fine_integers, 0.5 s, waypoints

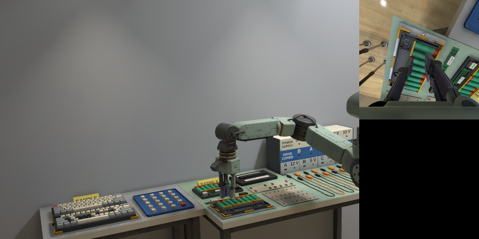R 639 297 866, 2 0 -100, 100 9 2, 27. Camera -548 1328 1453, 81 -56 -18, -58 -82 -6
63895,29671,86633,21151,23043,164,2734

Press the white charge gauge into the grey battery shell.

69213,23292,86346,8602,30180,73,2703
